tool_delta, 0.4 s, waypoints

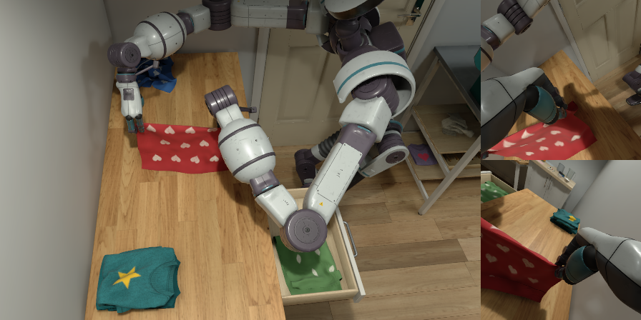R -303 1028 929, 0 100 0, 8 0 -100, 0, tips 22 46 153, 31 63 155, 7 61 153. L -2 1027 959, 0 100 0, 9 0 -100, 0, tips 20 -46 153, 30 -60 154, 4 -58 153. Base. Camera 2019, 4 79 61, 100 -5 0

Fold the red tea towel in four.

R500529454t504535484i497476488m501492495 L500529454500500500500t506463484i498523489m503509495 B500500500
